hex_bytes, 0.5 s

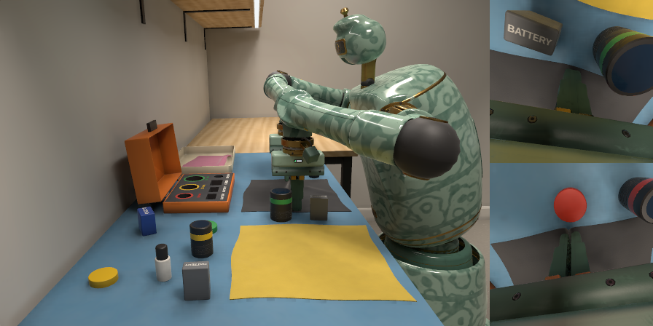R 117 293 996, -1 100 -1, 100 1 -5, 3. L 108 294 774, -1 100 -1, -100 -1 4, 0. Base. Camera 1087, -1 24 97, 100 3 0

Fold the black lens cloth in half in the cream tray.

801808738800800800FFF7FF7FE766800800800D02800800800
